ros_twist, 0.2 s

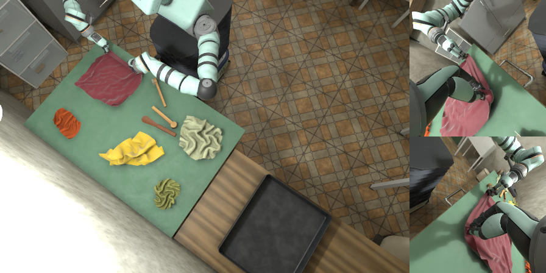R 469 -183 37, 8 2 -100, 1 100 2, 0, tips 13 32 105, 18 43 106, 4 39 105. L 468 16 37, 8 -2 -100, -1 100 -2, 0, tips 9 -33 105, 18 -40 105, 4 -44 106. Base. Camera 797 667 1245, -20 -15 -97, -57 82 -1

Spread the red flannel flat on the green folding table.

right_twist: {linear: {x: -0.077, y: 0.003, z: -0.052}, angular: {x: -0.05, y: 0.08, z: 0.03}}
right_gripper: {position: 0.000}
right_thumb: {thumb_x: 0.000, thumb_y: 0.000, thumb_z: 0.000}
right_index: {index_x: 0.000, index_y: 0.000, index_z: 0.000}
right_middle: {middle_x: 0.000, middle_y: 0.000, middle_z: 0.000}
left_twist: {linear: {x: -0.077, y: -0.002, z: -0.054}, angular: {x: 0.05, y: 0.09, z: -0.03}}
left_gripper: {position: 0.000}
left_thumb: {thumb_x: 0.000, thumb_y: 0.000, thumb_z: 0.000}
left_index: {index_x: 0.000, index_y: 0.000, index_z: 0.000}
left_middle: {middle_x: 0.000, middle_y: 0.000, middle_z: 0.000}
cmd_vel: {linear: {x: 0.000, y: 0.000}, angular: {z: 0.00}}
